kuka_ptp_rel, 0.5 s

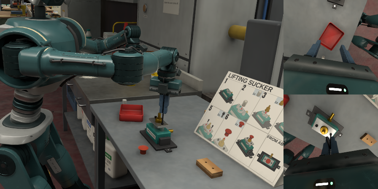R joints 91 11 -93 80 -88 87 -2, 481 7 142, -1 1 -100, 95 -32 -1, 4. L joints 38 68 -23 129 -90 102 -15, 350 277 188, 8 -19 -98, -91 -42 0, 64. Torso joints 434. Base. Camera 417 -1061 547, -2 95 -31, 100 4 5

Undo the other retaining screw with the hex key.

R: PTP_REL {A1 -0.46, A2 0.26, A3 0.63, A4 0.57, A5 -0.74, A6 0.37, A7 -63.42}
R: GRIP(0.0)
L: PTP_REL {A1 -0.07, A2 0.07, A3 0.04, A4 0.05, A5 0.02, A6 -0.06, A7 0.00}
